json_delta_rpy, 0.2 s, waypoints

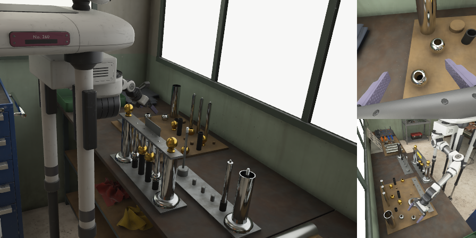R 775 494 899, 71 11 -70, 15 -99 0, 109. Base. Camera -276 -1025 1563, 60 71 -36, 78 -61 9

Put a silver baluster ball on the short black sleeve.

{"arm": {"position": {"x": 0.1, "y": 0.0, "z": -25.9}, "rotation": {"roll": 0.2, "pitch": 0.4, "yaw": 0.0}, "grip": 0.63}, "base": {"forward": 0.1, "left": 0.0, "turn_left": 0.0}}
